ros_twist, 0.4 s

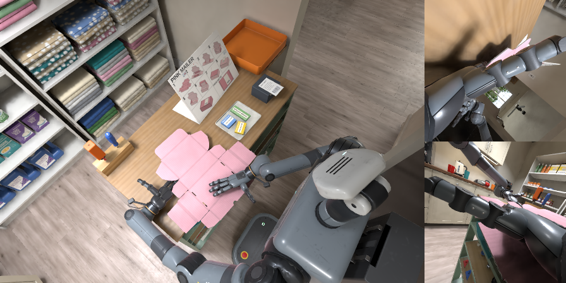R 357 -24 818, 4 51 -86, 64 65 41, 96, tips 124 2 32, 33 142 97, 6 153 101, -22 149 90. L 586 104 963, -17 -76 63, -13 65 75, 96, tips 124 -1 32, 34 -149 88, 6 -153 101, -22 -145 96. Base. Camera 181 250 1970, 32 -35 -88, -80 -59 -6

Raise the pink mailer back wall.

right_twist: {linear: {x: 0.000, y: 0.000, z: 0.000}, angular: {x: 0.00, y: 0.00, z: 0.00}}
right_gripper: {position: 0.096}
right_thumb: {thumb_x: 0.000, thumb_y: 0.000, thumb_z: 0.000}
right_index: {index_x: 0.000, index_y: 0.000, index_z: 0.000}
right_middle: {middle_x: 0.000, middle_y: -0.001, middle_z: 0.003}
right_ring: {ring_x: 0.000, ring_y: 0.000, ring_z: 0.000}
left_twist: {linear: {x: 0.010, y: -0.038, z: 0.017}, angular: {x: 0.00, y: -0.05, z: -0.18}}
left_gripper: {position: 0.096}
left_thumb: {thumb_x: 0.000, thumb_y: 0.000, thumb_z: 0.000}
left_index: {index_x: -0.004, index_y: 0.015, index_z: 0.020}
left_middle: {middle_x: 0.000, middle_y: 0.000, middle_z: 0.000}
left_ring: {ring_x: 0.000, ring_y: 0.000, ring_z: 0.000}
cmd_vel: {linear: {x: 0.000, y: 0.000}, angular: {z: 0.000}}
